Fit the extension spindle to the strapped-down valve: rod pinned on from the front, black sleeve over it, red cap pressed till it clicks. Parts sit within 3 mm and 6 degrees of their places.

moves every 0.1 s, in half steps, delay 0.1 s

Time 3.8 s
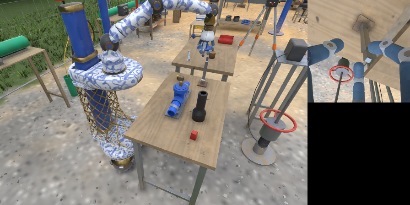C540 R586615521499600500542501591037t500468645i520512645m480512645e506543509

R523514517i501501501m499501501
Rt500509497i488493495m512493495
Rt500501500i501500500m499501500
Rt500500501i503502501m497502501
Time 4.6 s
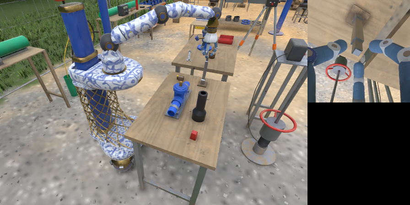C540 R592622525500600500542500591034t500474647i521512647m479512647e513556512

R502556498t500505500
R500546500t500505500i496498500m504497500
R500530500t500505500i495497500m505497500
R500514500t500505500i499500500m505497500
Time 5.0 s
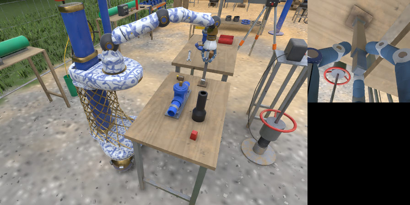C540 R593633524500600500541500591023t500480647i517510647m483509647e514558512

Rt500505500m501500500
Rt500505500m500501499
Rt500503498i492496497m507497497
Rt500507496i485492493m515492493
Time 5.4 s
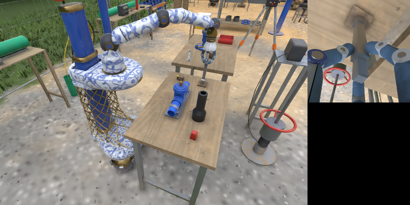C540 R593634524500600500541500591020t500485647i518510647m484509647e514559512

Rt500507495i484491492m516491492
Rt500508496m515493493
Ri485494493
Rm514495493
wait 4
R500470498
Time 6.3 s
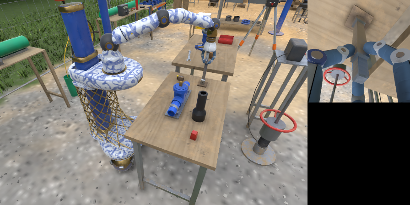C540 R593634525500600500541500591016t500485646i516508647m485507647e514559512

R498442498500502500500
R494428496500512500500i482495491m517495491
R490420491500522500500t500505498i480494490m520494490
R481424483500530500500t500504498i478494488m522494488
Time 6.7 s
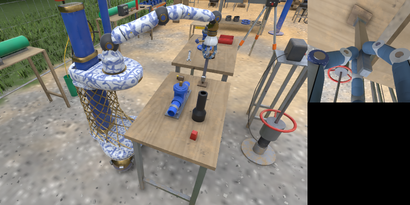C540 R592622524500600500547500588008t500492643i514505646m487504645e513555511

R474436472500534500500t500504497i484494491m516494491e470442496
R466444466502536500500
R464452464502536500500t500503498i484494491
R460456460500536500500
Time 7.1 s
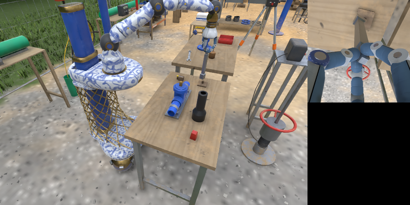C540 R585608516501600501571499571005t500494642i513504645m488503645e504539509

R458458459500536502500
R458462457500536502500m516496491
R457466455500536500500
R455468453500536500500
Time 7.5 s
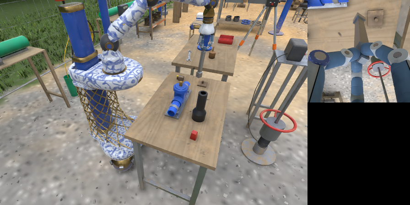C540 R576600507501600500588499548005t500493642i513504645m488503645e495528506

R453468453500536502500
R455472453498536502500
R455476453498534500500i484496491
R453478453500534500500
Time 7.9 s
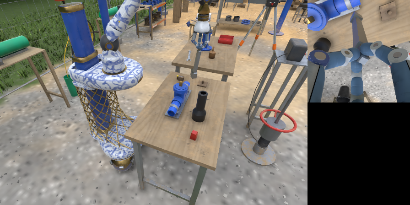C540 R566595496501600500597499522005t500493642i513504645m488503645e485519504

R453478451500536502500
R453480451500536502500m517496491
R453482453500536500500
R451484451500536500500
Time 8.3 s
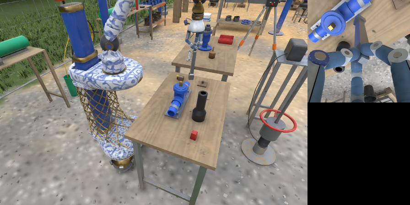C540 R555591486501600500600499494005t500493642i513504645m488503645e476513501

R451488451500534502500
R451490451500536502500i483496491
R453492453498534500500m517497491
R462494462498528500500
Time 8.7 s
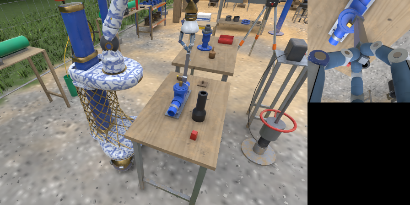C540 R544589475501600499595499468005t500493642i513504645m488503645e468509499

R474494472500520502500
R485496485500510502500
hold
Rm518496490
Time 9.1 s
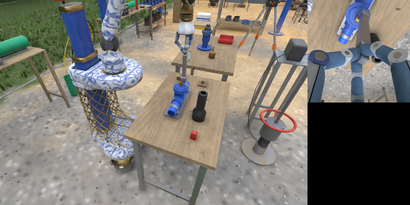C540 R540589471501600499591499459005t500494642i512504645m488503645e466508498

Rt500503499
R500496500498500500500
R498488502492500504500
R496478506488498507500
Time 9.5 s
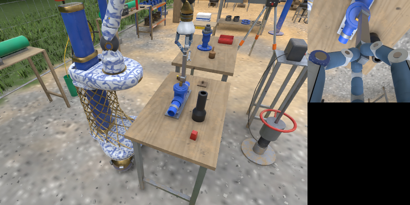C540 R540589471500600498591499459005t500494642i513504645m488503645e466508498

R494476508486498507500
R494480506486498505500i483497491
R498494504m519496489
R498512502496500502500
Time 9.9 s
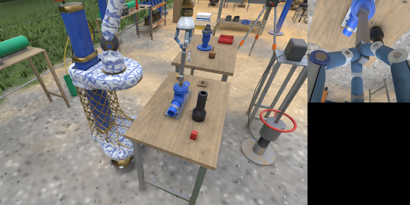C540 R539585472496599488592499460005t500494642i512504645m488503645e465508500

R500526500
R500532500m518497490
R500528500
R498522502
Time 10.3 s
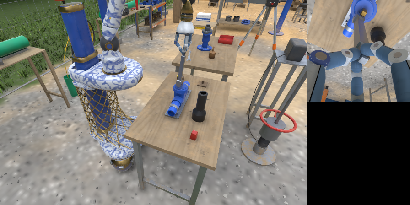C540 R539592472495599487592499460005t500494642i513504645m488503645e467509500

R498510502
hold
R500498500
R500498500502500500500
hold
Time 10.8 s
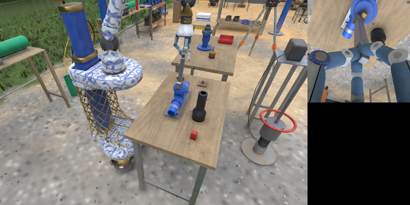C540 R539594472495599487592499460005t500494642i513504645m488503645e467509500

hold
Rm518498490
hold
R500498500
hold
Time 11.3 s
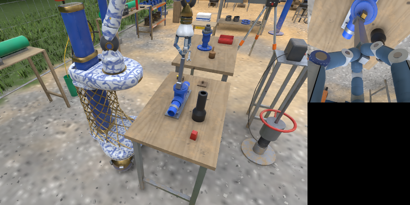C540 R539594472495599488592499460005t500494642i513504645m488503645e467509500

hold
Rt500501499i491498496m509498496
Rt500499500i499500500m501500500
R500496500i501500500m499500500
Rt500498500i501501500m499501500
R498498500t500498500i501501499m499501499
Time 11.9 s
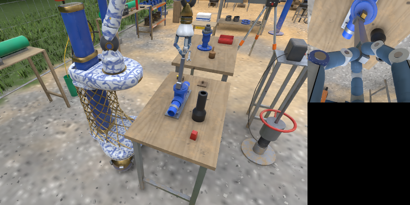C540 R539593472495599488592499460008t500493642i515505646m486503645e467509500

R492496504t500497500i502502499m498502499
R473494512t500490502i506505500m494506500
R453496523t500489503i505505501m494506501
R442504537500500498500t500490503i503504501m496505502
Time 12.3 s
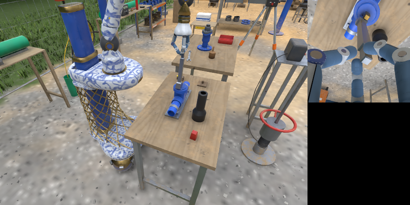C540 R533593475496599488592499460022t500484644i519509645m482508645e461507500

R441516549502498498500t500494502
R450536563504498498500
R466552574t500498501i500501501
R483562577504498498500m500501500
